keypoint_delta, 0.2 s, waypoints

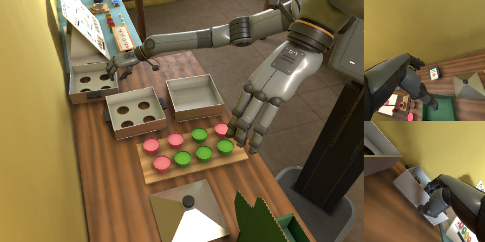R -277 798 1024, -45 89 7, -85 -41 -34, 22, tips 16 27 124, 25 66 125, 6 66 124, -14 66 121. L 132 369 362, 0 100 0, 71 0 70, 96, tips 17 13 122, 29 -106 123, 6 -107 125, -18 -107 121. Base. Camera 840, 0 72 69, 100 0 0

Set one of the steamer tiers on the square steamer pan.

R500500500495498498506504502t500506500i499493500m500495500r500494500 L500500500500500500500500500 B500500500
